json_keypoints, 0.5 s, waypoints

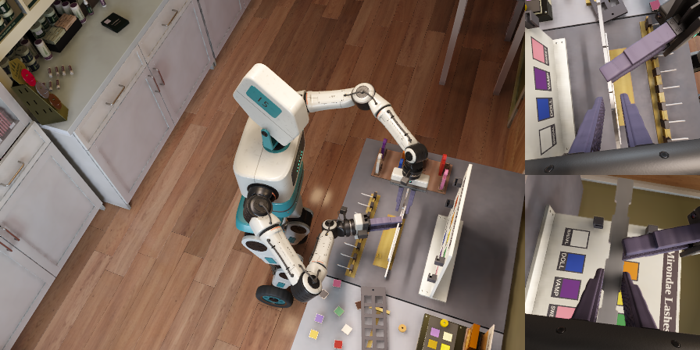R 537 -92 203, 95 31 -1, 1 0 100, 27. L 546 -41 223, -4 -34 -94, -99 13 0, 26. Base. Camera 462 -985 1897, -24 50 -83, 96 25 -13
{"right": {"points": [422.3, -128.7, 203.4, 536.4, -91.7, 179.0, 536.7, -91.7, 226.3]}, "left": {"points": [551.2, -1.2, 335.6, 523.1, -38.4, 222.6, 568.9, -44.4, 222.7]}, "base": [0.0, 0.0, 0.000]}

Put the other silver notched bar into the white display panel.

{"right": {"points": [450.3, -132.8, 208.6, 564.4, -95.8, 189.2, 564.6, -95.9, 227.2]}, "left": {"points": [553.2, 13.4, 372.0, 525.1, -24.1, 259.1, 570.9, -30.1, 259.2]}}
